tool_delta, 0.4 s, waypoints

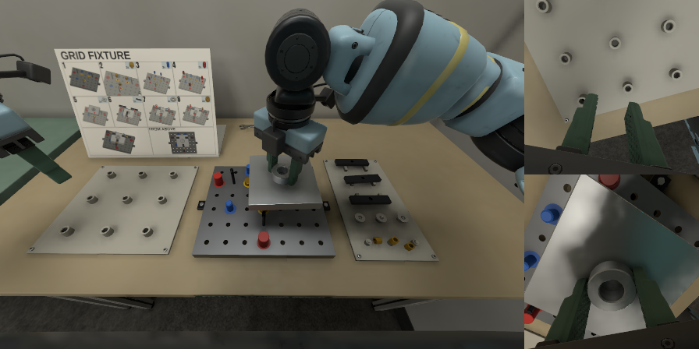R 42 263 243, 1 100 -1, 72 -1 -69, 42. L -366 225 210, 0 100 0, 86 0 -50, 29. Base. Head 0 48. Camera 383, 0 74 67, 100 0 0

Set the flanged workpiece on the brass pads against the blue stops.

R486465503501500502486 L499500499500500500500 B500500500 E499500
